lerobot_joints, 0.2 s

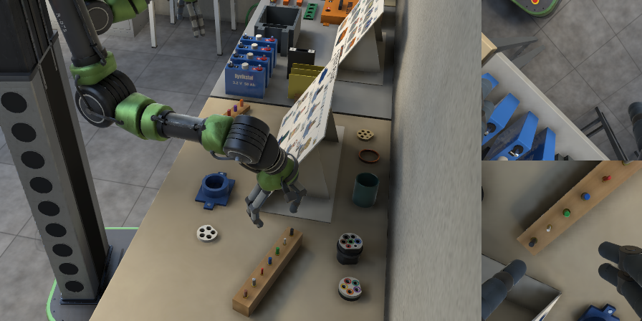R joints 29 7 91 32 -74 126, 524 -403 978, 0 0 -100, -92 -38 0, 70, tips 0 -44 146, 12 43 147, -12 43 147. L joints 31 -16 126 -42 -105 -104, 273 418 1043, 0 0 -100, -51 86 0, 126, tips 0 75 145, 12 -74 147, -12 -74 147. Torso joints 813. Base. Camera 450 -1223 1802, 0 77 -64, 100 0 0
{"right_j1.pos": 29.0, "right_j2.pos": 7.5, "right_j3.pos": 91.2, "right_j4.pos": 31.8, "right_j5.pos": -73.5, "right_j6.pos": 126.4, "right_grip.pos": 55, "right_thumb_x.pos": 0.0, "right_thumb_y.pos": -43.6, "right_thumb_z.pos": 145.9, "right_index_x.pos": 11.5, "right_index_y.pos": 43.4, "right_index_z.pos": 146.9, "right_middle_x.pos": -11.5, "right_middle_y.pos": 43.4, "right_middle_z.pos": 146.9, "left_j1.pos": 31.1, "left_j2.pos": -16.3, "left_j3.pos": 126.4, "left_j4.pos": -41.7, "left_j5.pos": -104.7, "left_j6.pos": -103.7, "left_grip.pos": 100, "left_thumb_x.pos": 0.0, "left_thumb_y.pos": 75.2, "left_thumb_z.pos": 145.4, "left_index_x.pos": 11.5, "left_index_y.pos": -74.1, "left_index_z.pos": 146.5, "left_middle_x.pos": -11.5, "left_middle_y.pos": -74.1, "left_middle_z.pos": 146.5, "t1.pos": 813.0, "forward.pos": 0.0, "left.pos": 0.0, "turn_left.pos": 0.0}

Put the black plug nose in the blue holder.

{"right_j1.pos": 28.7, "right_j2.pos": 7.0, "right_j3.pos": 92.1, "right_j4.pos": 31.6, "right_j5.pos": -73.7, "right_j6.pos": 126.8, "right_grip.pos": 56, "right_thumb_x.pos": 0.0, "right_thumb_y.pos": -44.8, "right_thumb_z.pos": 145.7, "right_index_x.pos": 11.5, "right_index_y.pos": 43.5, "right_index_z.pos": 146.8, "right_middle_x.pos": -11.5, "right_middle_y.pos": 43.5, "right_middle_z.pos": 146.8, "left_j1.pos": 32.0, "left_j2.pos": -16.4, "left_j3.pos": 126.3, "left_j4.pos": -41.3, "left_j5.pos": -104.1, "left_j6.pos": -104.2, "left_grip.pos": 100, "left_thumb_x.pos": 0.0, "left_thumb_y.pos": 75.2, "left_thumb_z.pos": 145.4, "left_index_x.pos": 11.5, "left_index_y.pos": -74.1, "left_index_z.pos": 146.5, "left_middle_x.pos": -11.5, "left_middle_y.pos": -74.1, "left_middle_z.pos": 146.5, "t1.pos": 813.0, "forward.pos": 34.9, "left.pos": -36.1, "turn_left.pos": 2.2}
